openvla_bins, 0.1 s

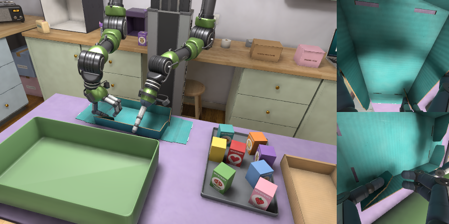R -229 19 894, 46 80 38, 84 -27 -46, 33, tips 0 -26 130, 12 24 130, -12 25 130. L -106 27 926, -25 77 58, -27 52 -81, 126, tips 0 105 125, 12 -103 128, -12 -105 127. Base. Camera 577, 6 -82 -57

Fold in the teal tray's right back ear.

127 119 127 128 128 128 66 128 128 128 128 128 128 128 128 128 128 128 128 128 128 128 255 128 128 128 128 128 128 128 129 128 128 128 128
